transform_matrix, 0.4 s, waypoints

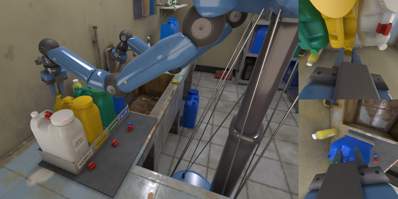R 657 -33 639, 39 16 -90, -72 -56 -41, 37. L 670 345 644, 20 5 -98, 4 100 6, 26. Base. Camera -90 670 1039, 48 -70 -53, -83 -56 -1
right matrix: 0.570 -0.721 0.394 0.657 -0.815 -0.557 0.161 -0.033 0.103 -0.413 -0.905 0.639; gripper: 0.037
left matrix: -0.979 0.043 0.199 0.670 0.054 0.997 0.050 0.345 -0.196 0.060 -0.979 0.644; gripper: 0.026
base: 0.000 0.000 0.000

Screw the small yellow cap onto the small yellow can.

left matrix: -0.990 0.043 0.137 0.674 0.048 0.998 0.032 0.344 -0.135 0.038 -0.990 0.639; gripper: 0.000
